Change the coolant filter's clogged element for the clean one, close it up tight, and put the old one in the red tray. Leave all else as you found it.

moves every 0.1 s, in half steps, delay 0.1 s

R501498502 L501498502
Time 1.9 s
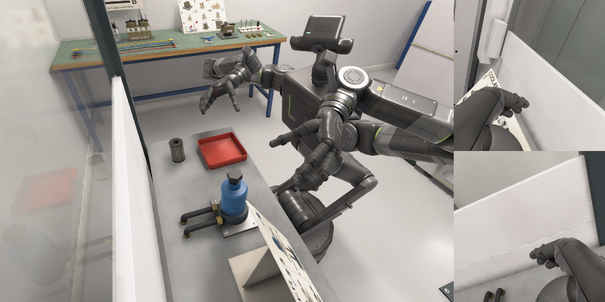C542 R497606428499552414400501502096t515488623i521606624m504606625r487607622l472604602e486616529 L531578336418552478479509597096t515512623i521394624m504394625r487393622l472396602e634574339

R501492502 L502492503
R502482503e505486501 L504480502e507480508
R505468504498500501500e510474505 L505466504498500501500e512458512
R505454504e516462507 L506454506e513444513
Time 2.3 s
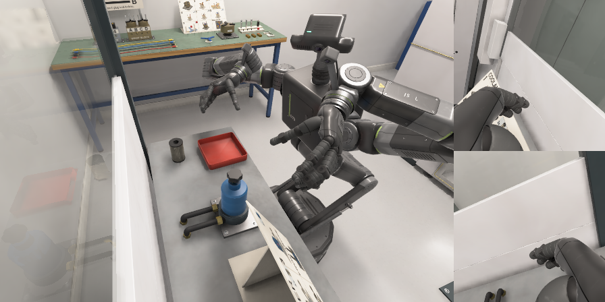C542 R497602428499551414400501502096t515488623i521606624m504606625r487607622l472604602e487613529 L532574336417552478479509597096t515512623i521394624m504394625r487393622l472396602e635570340

R503448505e515456505 L505448504e510440513
R500448504e515456505 L502446503e510440513
R499454503e513458506 L499454503e509444511
R498460501e513462506 L498460501e507448508
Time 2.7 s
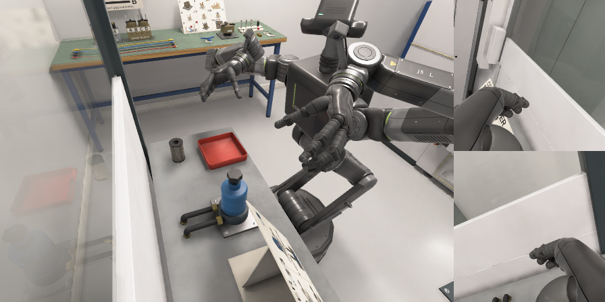C542 R498592429499551414400501502096t515488623i521606624m504606625r487607622l472604602e490603531 L532564337417552478479509597096t515512623i521394624m504394625r487393622l472396602e637558343

R498462501e513462506 L498462501e506450506
R498460501e512462504 L498460501e504450507
R498462501e510464505 L498462501e504452507
R498462501e509462504 L498460501e504452507
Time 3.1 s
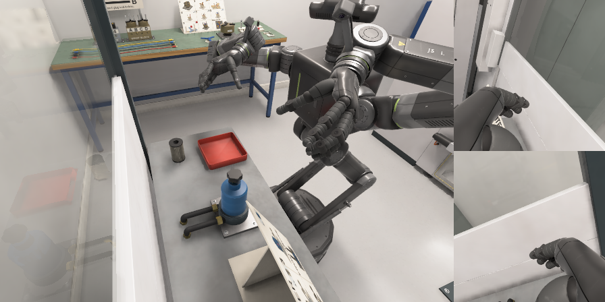C542 R497583429498551414400501502096t515488623i521606624m504606625r487607622l472604602e492595532 L532556336417552478479509597096t515512623i521394624m504394625r487393622l472396602e638547345

R499466503e509466504 L498462501e503454505
R499464503e509466504 L499462503e502454503
R498458501e508460502 L498460501e502452503
R498456501e508458502 L498456501e502450503
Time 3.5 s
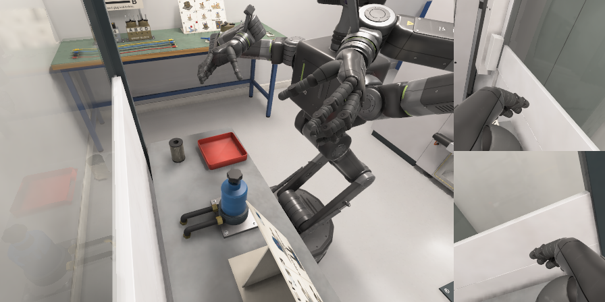C542 R497575429499551414400501502096t515488623i521606624m504606625r487607622l472604602e494587533 L532547336417552477479509597096t515512623i521394624m504394625r487393622l472396602e639537346

R498460501e508460502 L497458502e500450504
R498466501e507464503 L497464502e499454503
R498474501e507470503 L497474502e499458498
R498486501502500499500e502488503 L498486501502500499500
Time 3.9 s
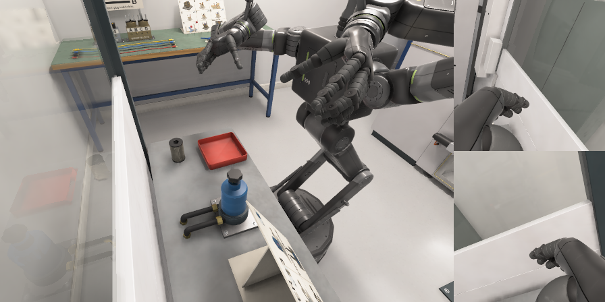C542 R497568428499551414400501502096t515488623i521606624m504606625r487607622l472604602e496580534 L531540336417552477479509597096t515512623i521394624m504394625r487393622l472396602e639527346

R498496501 L498496501
R498500501
hold
hold
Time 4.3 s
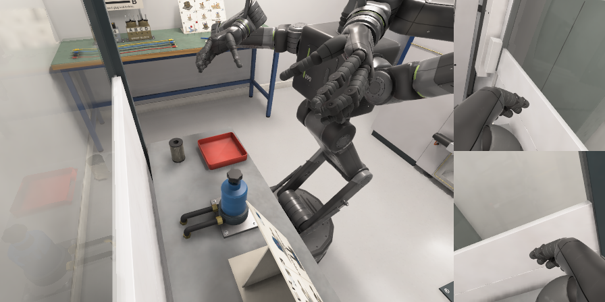C542 R497568428499552414400501502096t515488623i521606624m504606625r487607622l472604602e496580533 L531540336418552478479509597096t515512623i521394624m504394625r487393622l472396602e639526346

hold
B499505500
B497515499
B494529498
B492541497
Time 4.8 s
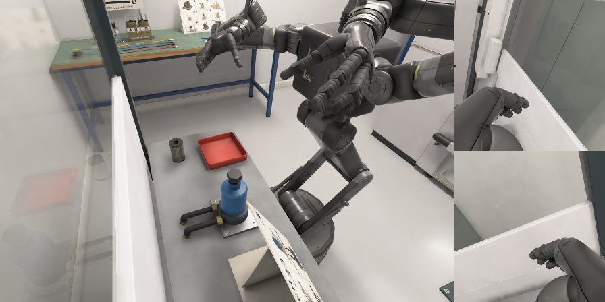C542 R498568427499551414400502502096t515488623i521606624m504606625r487607622l472604602e499579528 L532539335418552478480509597096t515512623i521394624m504394625r487393622l472396602e642526341

B490548497
B490551497
B491549497
B492542497
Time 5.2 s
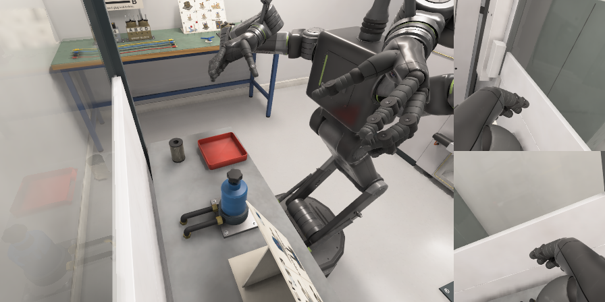C542 R511568407498552415400501503096t515488623i521606624m504606625r487607622l472604602e511579511 L544540314417552479480508598096t515512623i521394624m504394625r487393622l472396602e652526322

B493532498
B496518499
hold
hold
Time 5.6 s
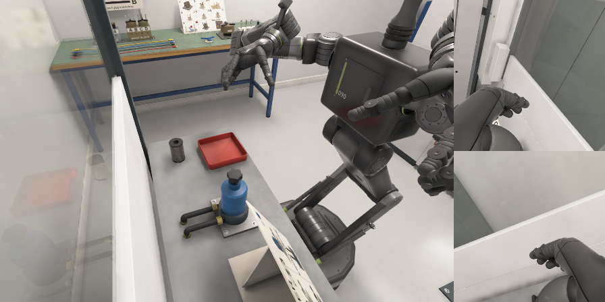C542 R517568398497552415400501504096t515488623i521606624m504606625r487607622l472604602e517580505 L550540305417552480481508598096t515512623i521394624m504394625r487393622l472396602e656525315

hold
hold
hold
hold
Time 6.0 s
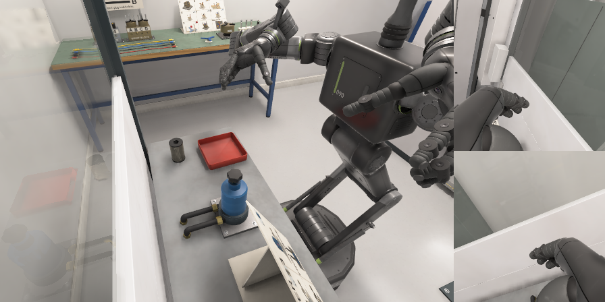C542 R515568399497552414400501504096t515488623i521606624m504606625r487607622l472604602e517579504 L548540307417552479481509598096t515512623i521394624m504394625r487393622l472396602e656526314

hold
hold
hold
hold
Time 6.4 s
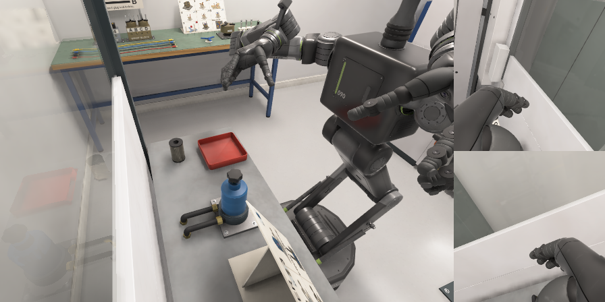C542 R516568399497552414400501504096t515488623i521606624m504606625r487607622l472604602e517579504 L549540306417552479481509598096t515512623i521394624m504394625r487393622l472396602e657526314

E499500
E486504
E459511
E425520
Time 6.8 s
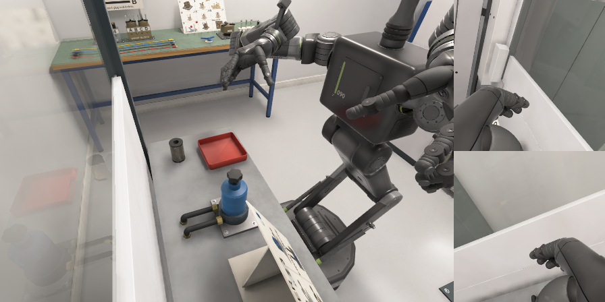C542 R516568399497552414400501504096t515488623i521606624m504606625r487607622l472604602e517579504 L549540306417552479481509598096t515512623i521394624m504394625r487393622l472396602e656526314

E397527
E383531
E388530
E411524
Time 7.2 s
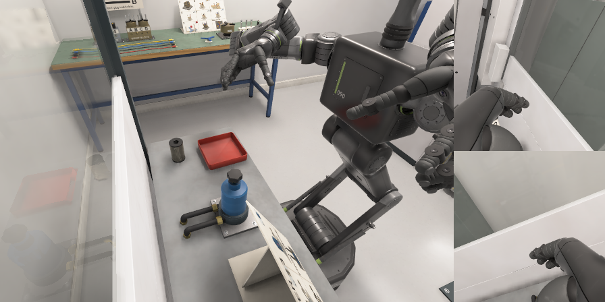C542 R516568399497552414400501504096t515488623i521606624m504606625r487607622l472604602e517579504 L549540306417552479481509598096t515512623i521394624m504394625r487393622l472396602e656526314

E446514
hold
hold
hold
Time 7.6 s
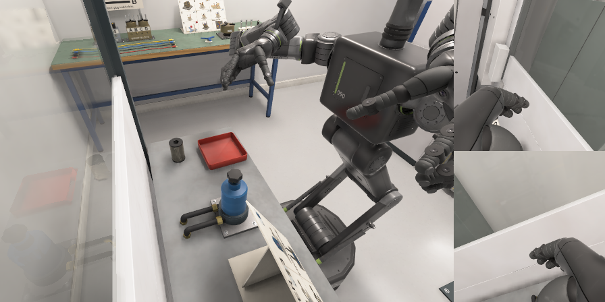C542 R516568399497552414400501504096t515488623i521606624m504606625r487607622l472604602e517579504 L549540306417552479481509598096t515512623i521394624m504394625r487393622l472396602e656526314

hold
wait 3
Lr500502501
Li501500500m501500500r500525500l501510505
Li502500500m502500500r501555484l504540505
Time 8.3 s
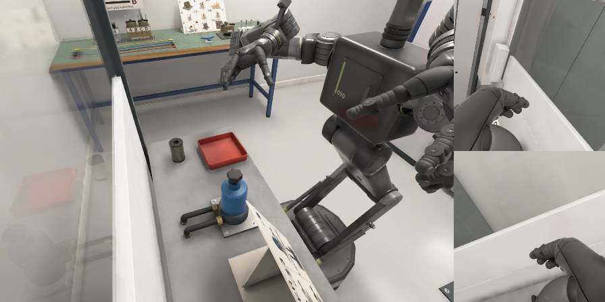C542 R516568399497552414400501504096t515488623i521606624m504606625r487607622l472604602e517579504 L549540306417552479481509598096t515512623i521394624m504394625r487401623l472398603e656526314

Li502500500r502559458l507562483
Lr502537446l506551456
Lr501512463l503523457
Ll500502475
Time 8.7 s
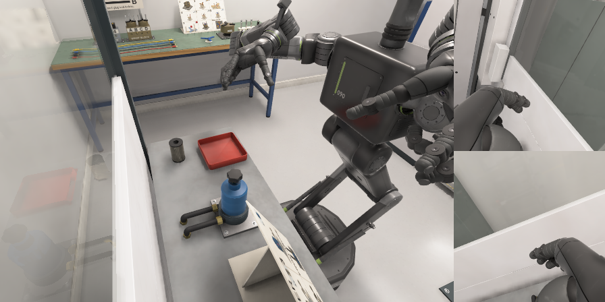C542 R516568399497552414400501504096t515488623i521606624m504606625r487607622l472604602e517579504 L549540306417552479481509598096t515512623i523394624m506394625r490460570l479463569e656526314

Lr500499497l500499494
Lr501499499l501500498
Rr500498500 Ll501500498
Ri501500500m501500500r500475500l501490505 Lr500500499
Ri502500500m502500500r501445484l504460505
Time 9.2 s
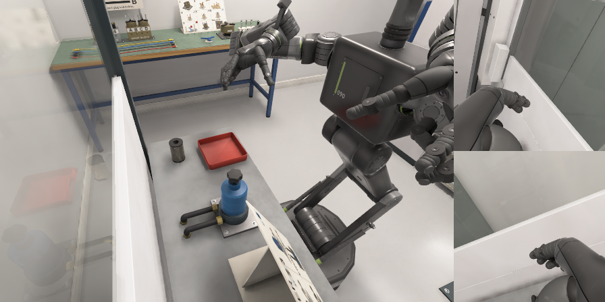C542 R516568399497552414400501504096t515488623i521606624m504606625r487599622l472602603e517579504 L549540306417552479481509598096t515512623i523394624m506394625r490459566l479461561e656526314

Ri502500500r502442458l507438483
Rr502463447l506449456
Rl503477457
Rl500498475
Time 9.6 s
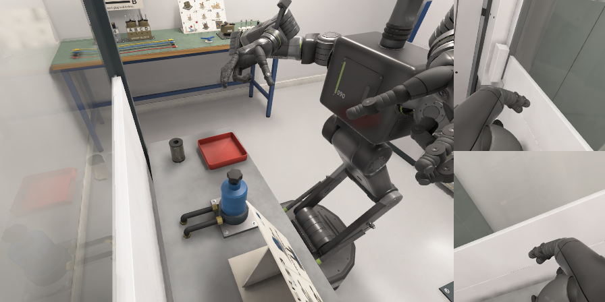C542 R516568399497552414400501504096t515488623i523606624m506606625r490540570l479537569e517579504 L549540306417552479481509598096t515512623i523394624m506394625r490460566l479461560e656526314

Rr500501497l500501494
Rr500500498l501500498
Rl501500498 L503500499
L506504494501500496500
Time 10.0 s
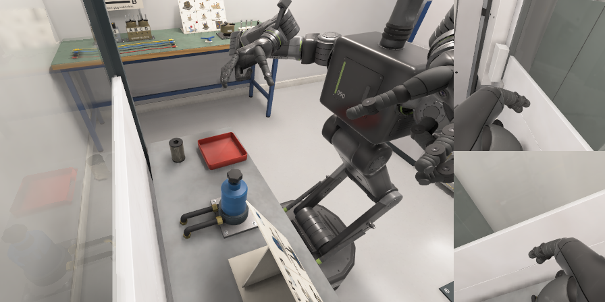C542 R516568399497552414400501504096t515488623i523606624m506606625r490540566l479538561e517579504 L549540306417552479481509598096t515512623i523394624m506394625r490460566l479461560e657526314

L511510485502500492500
L516516476504502489500
L522522469505504485500
L526532464506506481500
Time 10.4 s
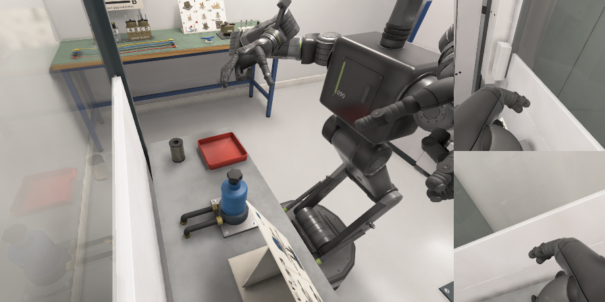C542 R516568399497552414400501504096t515488623i523606624m506606625r490540566l479539560e517579504 L553544301421559482483507598096t515512623i523394624m506394625r490460566l479461560e660531311

L527540462509508480500
L527550462509512478500e522558478
L524558466512518476500
L516566469514524475500
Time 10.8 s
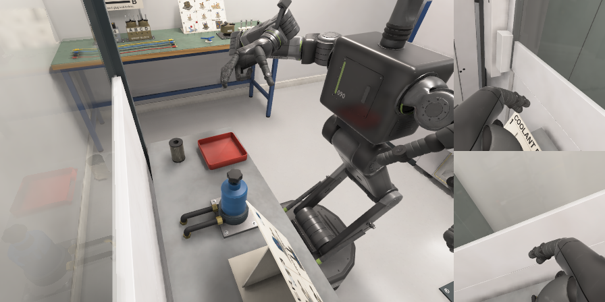C542 R516568399497552414400501504096t515488623i523606624m506606625r490540566l479539560e517579504 L559555293431572494493502600096t515512623i523394624m506394625r490460566l479461560e664545306

L505576477514532475500e501586471
L492582487514540477500e490592472
L477586501512548481500e474602471
L460586519509556484500e456600473
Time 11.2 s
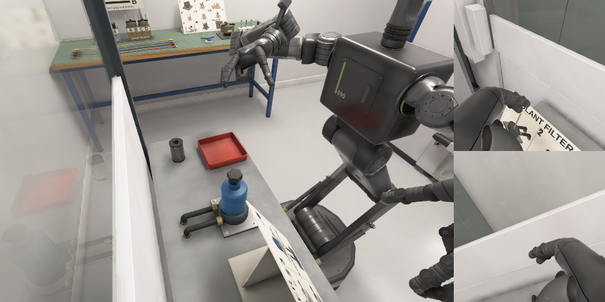C542 R516568399497552414400501504096t515488623i523606624m506606625r490540566l479539560e517579504 L559573291446581521522490597096t515512623i523394624m506394625r490460566l479461560e662565299

L444580537506564487500e438594476
L431578558501572490500e419590483
L419562577496578494500e409574488
L413552594490582499500e397560494
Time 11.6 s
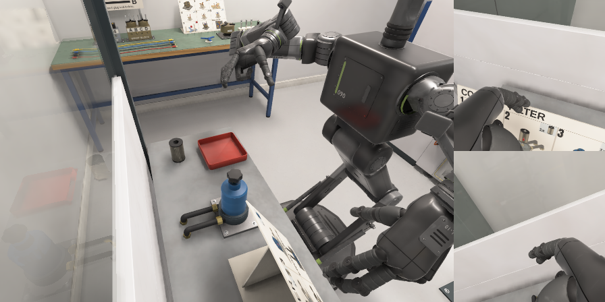C542 R516568399497552415400501504096t515488623i523606624m506606625r490540566l479539560e517579504 L546590302470584545566485573096t515512623i523394624m506394625r490460566l479461560e645584295

L411538608486584504500e388548502
L417526616483584507500e386530509
L420516624478584510500e384514515
L429506624475580513500e388500521
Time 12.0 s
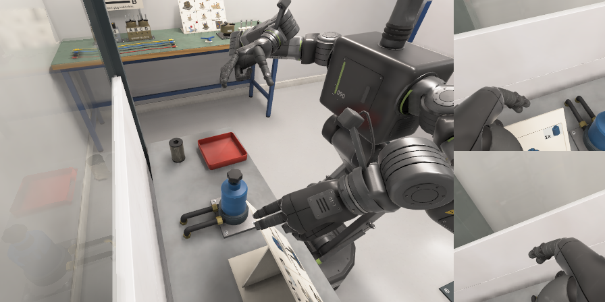C542 R516568399497552415400501504096t515488623i523606624m506606625r490540566l479539560e517579504 L528597326496589544598494521096t515512623i523394624m506394625r490460566l479461560e620591297

L438500621472578514500e393490526
L448494616472572516500e404482530
L457492608472566516500e412474533
L466490598474560515500e424470532
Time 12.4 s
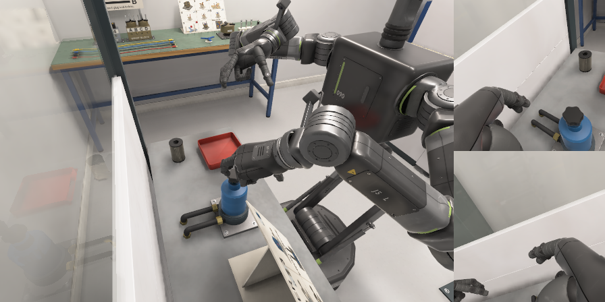C542 R516568399497552414400501504096t515488623i523606624m506606625r490540566l479539560e517579504 L516597350506597524594502467096t515512623i523394624m506394625r490460566l479461560e598587303

L474492586474554515500e435468532
L481492574477546514500e446472531
L485492560482536511500e455474528
L490494543487526508500e468480521
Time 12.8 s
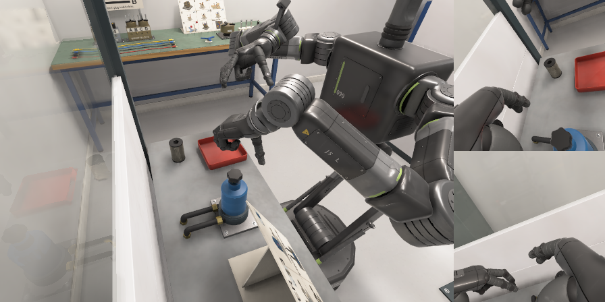C542 R516568399497552414400501504096t515488623i523606624m506606625r490540566l479539560e517579504 L510596365503600505577501436096t515512623i523394624m506394625r490460566l479461560e586581310

L495494530490520505500e481484513
L499496516494512504500
L500498506
L502498501500500500500
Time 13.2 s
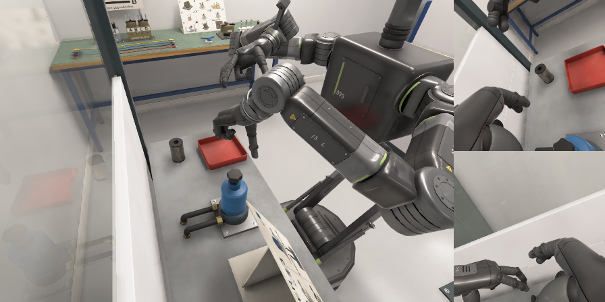C542 R516568399497552414400501504096t515488623i523606624m506606625r490540566l479539560e517579504 L509595369500600500570500429096t515512623i523394624m506394625r490460566l479461560e583579312

hold
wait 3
L504496501
hold
L504496501
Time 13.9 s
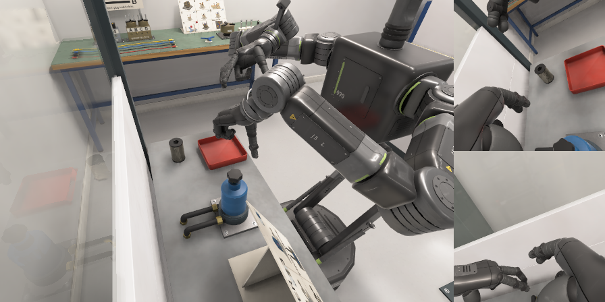C542 R516568399497552414400501504096t515488623i523606624m506606625r490540566l479539560e517579504 L509595369500600500571500429096t515512623i523394624m506394625r490460566l479461560e583579312

hold
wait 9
R497514501502498501500t500502501i500497501m500499500
R489532501504494501500t500507502i500495502m500496501r500501499l500501498
R480558504508488502500t500501500i500498500m500499500r500501500l500501499
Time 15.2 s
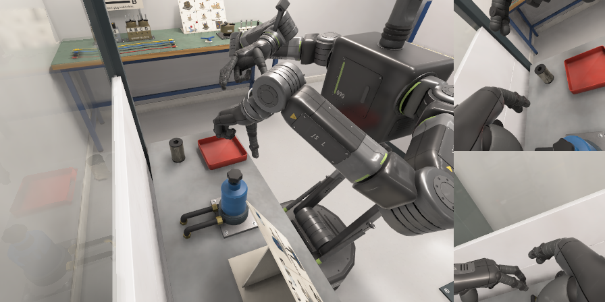C542 R514571399499553415400501502096t515490624i523603625m506605626r490540565l479539560e517582505 L509595369500600500571500429096t515512623i523394624m506394625r490460566l479461560e583579312

R471578505511482504500i500501500m500499500r500500501 L501500503t500497501i500506501m500503500
R467594506515476505500 L501514503t500492501i500511501m500508500
R463598505518472504500t500499500 L504532501t500488501i501514501m500512500
R463600505518472504500 L504558499t500488500i501512500m500512500
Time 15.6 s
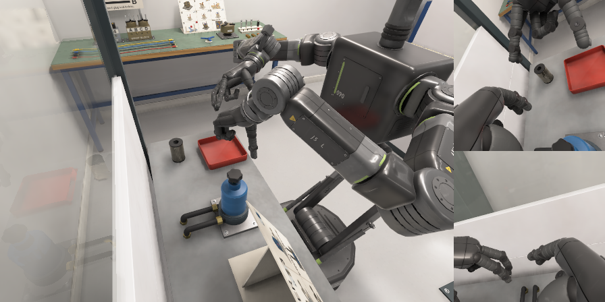C542 R508591400511562422401499485096t515489623i523602625m506604626r490540566l479539559e522590515 L509598370500600500571500429085t515504624i523406626m506402625r490460566l479461560e584581311

R463600503515474505500 L503572499t500489500i500511500m500512500
R463602503515474505500 L503564499t500494500i500504500m500511500
R466598502517474506500 L502542501t500493500i500504500m500505500
R467594504515476505500 L502522501t500498500i500501500m501500500
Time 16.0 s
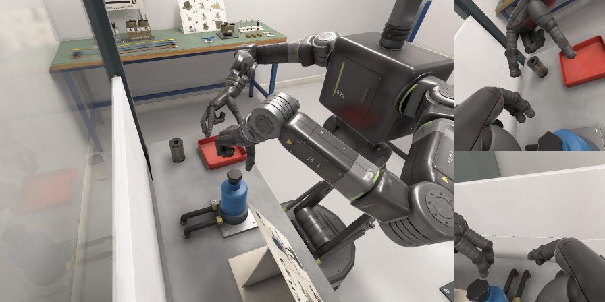C542 R500613401523571434406499465096t515490624i523603625m506604626r490540566l479539559e525595518 L509612369500600500571500429063t515493624i524415626m506415625r490460566l479461560e586588311

R470586503513478504500 Lt500489500i500505500m500503500r500500499l500499498
R478566503510486503500 Lt500498500i500501500m500502500r500500501l500500499
R487542502506492502500 Lt500493500i500504500m500505500r500500499l500500499
R496520501504496501500 Lt500503500i500498500m501500500r500500501l500500501
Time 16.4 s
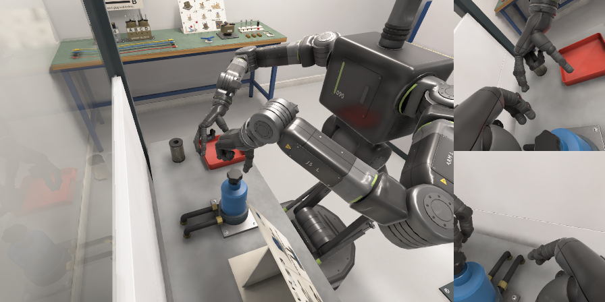C542 R495628401530576442411500454096t515490624i523603625m506604626r490540566l479539559e525598516 L509613369500600500571500429054t515487624i524418626m506417625r490460566l479461559e586588311

R500504500 Lm500499500
hold
hold
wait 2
R502496501
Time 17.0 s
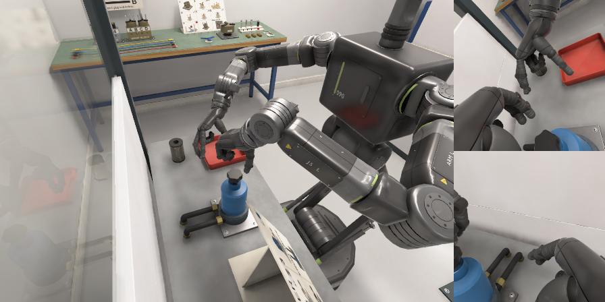C542 R494629401530577443411500454096t515490624i523603625m506604626r490540566l479539559e525598516 L509612369500600500571500429058t515490624i524416626m506416625r490460566l478461560e586588311

R504494499
hold
hold
hold
L500512500t500497500i500501500m500501500
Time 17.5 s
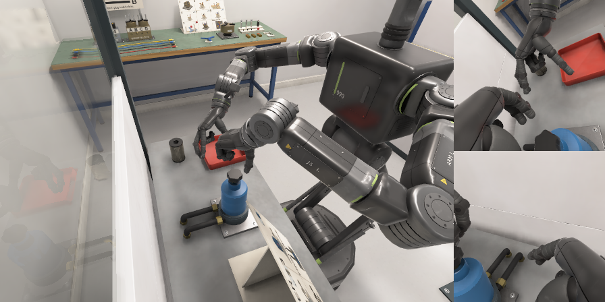C542 R495629401530577443411500454096t515490624i523603625m506604626r490540566l479539559e525598516 L509612369500600500571500429058t515490624i524416626m506416625r490460566l478461560e586588311

L499526497t500492500i500503500m500503500r500500498l501500498
L499538497t500499500i500501500m500501500r500500499l501500500
L501540498t500499500i500502500m500502500
R502498501 L503536499t500495500i500507500m500507500r500500501l500500501
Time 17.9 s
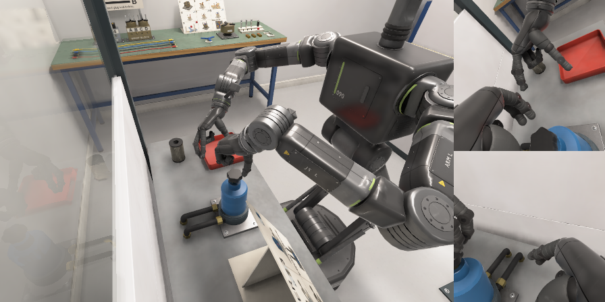C542 R495629401530577443411500454096t515490624i523603625m506604626r490540566l479539559e525598516 L509619369500600500571500429052t515486624i524418626m506418625r490460565l479461559e587592311

L502528501t500489500i500512500m500512500
L502516501t500489500i500512500m500512500
Lt500489500i500513500m500512500
Lt500494499i499504499m500503499l500500499
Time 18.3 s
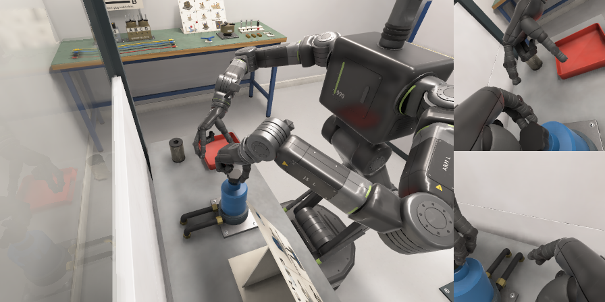C542 R495629401530577443411500454096t515490624i523603625m506604626r490540566l479539559e525598516 L508624369500600500571500429037t515480625i524428626m506428626r490460566l479461560e588594311

Lt502479494i498509497m500508496r500500497l500500498
L503502499500494500500t504465488i498515495m500514493l501500497
L503502499500462500500t504463486i498518494m499516493r500500497
L502500501500426500500t504463486i498520494m499519493r500500497l501499497
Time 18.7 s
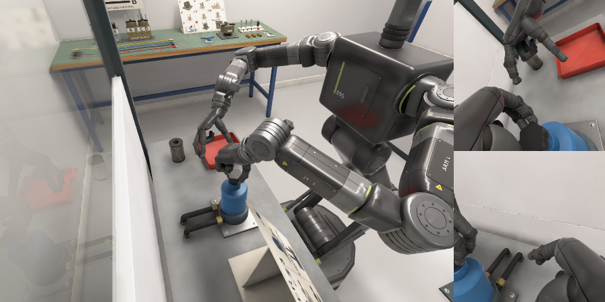C542 R495629401530577443411500454096t515490624i523603625m506604626r490540566l479539559e525598516 L508624369500600500574500433035t515478624i524429626m506428625r490460564l479461557e589594310

L502500501500404500500r500500497
L502500501500396500500r500500497l500500498
L502500501500394500500r500500497l500500498
L502500501497390501500t505466488m500518494
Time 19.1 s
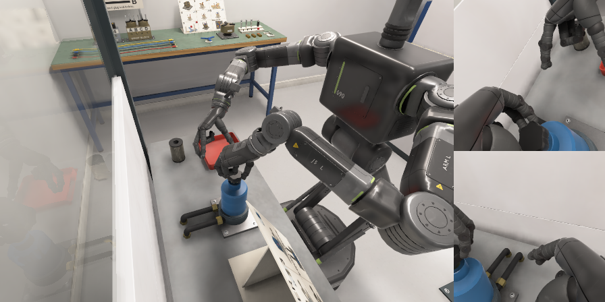C542 R495629402530577443411500454096t515490624i523603625m506604626r490540566l479539559e525598516 L509624369500600500600500496034t514477624i525429625m506428625r490460560l479460555e585594313

L503500499497412501500t502483496i498509498m500509498r500500499
L503498499498446499500t499500500i500499500m499500500r500500502l500500501
L503500499500478500500t500501500m499499500r500500502
L503500499500492500500t500501500i500498500m500498500
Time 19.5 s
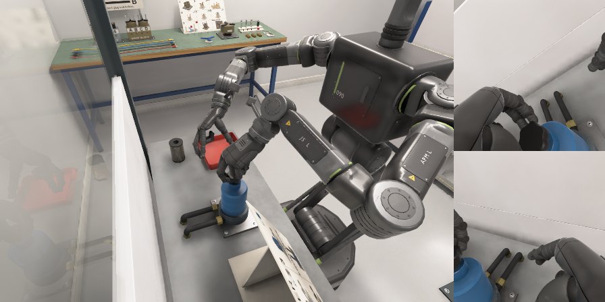C542 R494629402530577443411500454096t515490624i523603625m506604626r490540566l479539559e525598516 L508624369500600500588500547037t514480624i525427625m506427625r490460560l479460554e578595320

Lt501501500i500498500m500498500
Lt501502500i500497500m500497500
Lt501509500i500492500m500492500r500500502l500500502
Lt500510500i499491500m501491500r500499503
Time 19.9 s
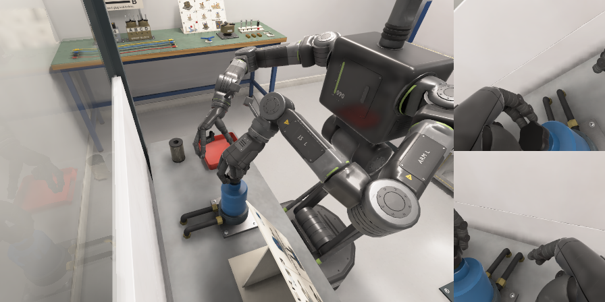C542 R495629401530577443411500454096t515490624i523603625m506604626r490540566l479539559e525598516 L508624369500600500588500548042t515482624i525424625m506424625r490460561l478460555e577595320

Lt500507500i499494500m501494500r500499503
Lr500500502l500500502
Lr500500502
Ll500500502
Lr500500502
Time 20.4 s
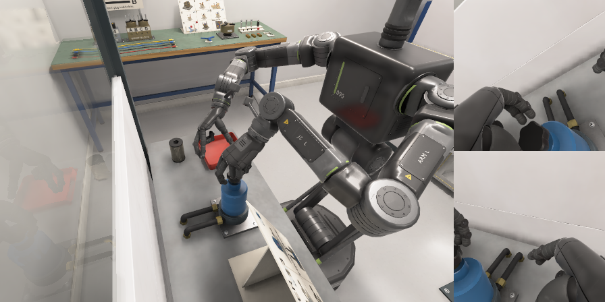C542 R495629401530577443411500454096t515490624i523603625m506604626r490540566l479539559e525598516 L508624369500600500588500548058t515490624i524417625m507417626r490459565l478460558e577595320

L496498494t500499500l501500501
L483498488l501501501
L467498498500502500500
L453498516500504500500
L445498508499506502500t502495500
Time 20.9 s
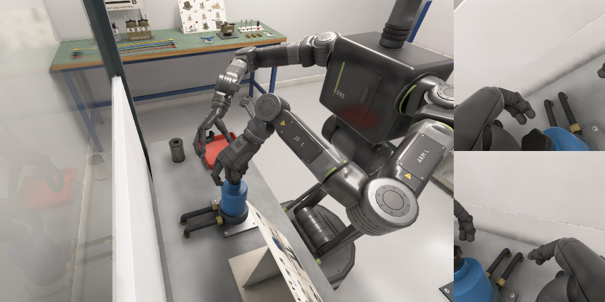C542 R495629401529577443411500454096t515490624i523603625m506604626r490540566l479539559e525598516 L504624369500600500588500547064t513496624i524417625m507417626r490460566l479461560e574594323

L445498480499506502500t502491500
L469498452499506502500t500489500
L501498437499506502500t496489500
L536498446500506500500t491493500
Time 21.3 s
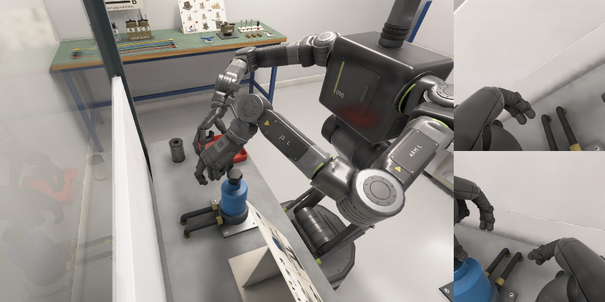C542 R494629402530577443411500454096t515490624i523603625m506604626r490540566l479539559e525598516 L494624365500600500590500543055t524487624i524417625m507417626r490460566l479461560e575594322

L561500473500506500500t489501500
L561502513500508500500t490508500
L544502546500508500500t495512501e499502502
L510500560500508500500t500513501
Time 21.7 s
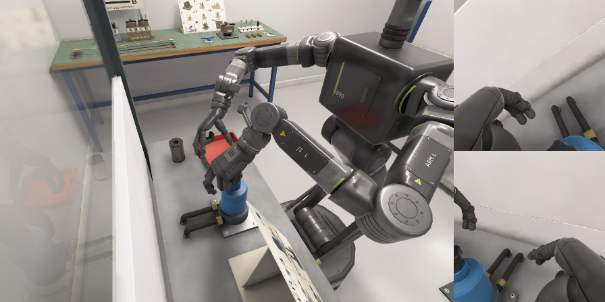C542 R495629401529577443411500454096t515490624i523603625m506604626r490540566l479539559e525598516 L504624362500600500592500540048t509480623i524417625m507417626r490460566l479461560e580595317

L477498560500508500500t505511501
L453498535500506500500t510504501
L442498504500506500500t513495501
L455498469499506502500t508489501
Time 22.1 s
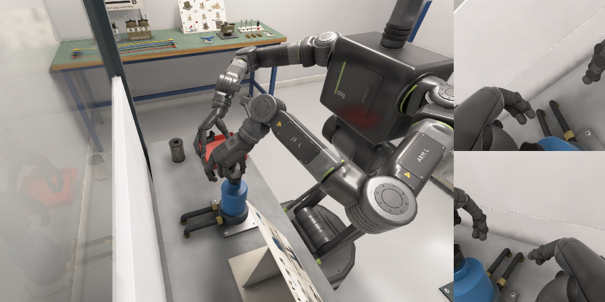C542 R495629402529577443411500454096t515490624i523603625m506604626r490540566l479539559e525598516 L499624371500600500594500534070t514502624i524417625m507417626r490460566l479461560e574594323

L480498443499506502500t501487500
L517498440499504502500t495488500
L549500453500506500500t492493500
L563502487500508500500t490504501
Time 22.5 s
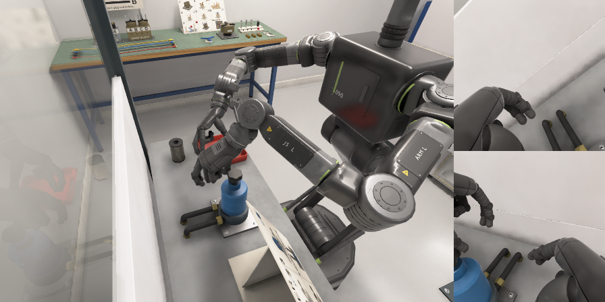C542 R494629402530577443411500454096t515490624i523603625m506604626r490540566l479539559e525598516 L496623363500600500595500532046t526478623i524417625m507417626r490460566l479461560e579594318

L561504526500508500500t488513501e518502485
L534504557500510500500t492519502
L500500571500510500500t500519501
L465500556t507512501
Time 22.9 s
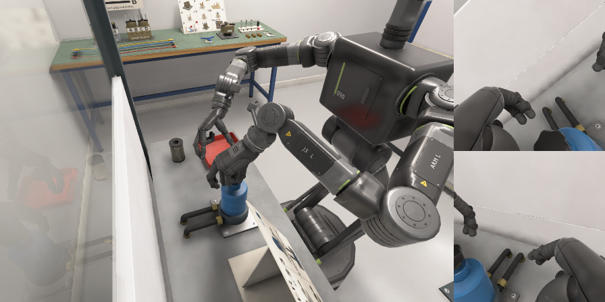C542 R495628401529577443411500454096t515490624i523603625m506604626r490540566l479539559e525598516 L505624366499600500597501526058t504490623i524417625m507417626r490460566l479461560e579594318

L444500524500506500500t511502501
L446498485500506500500t509495501
L463498452500506500500t503490501
L498498441499506502500t497488500
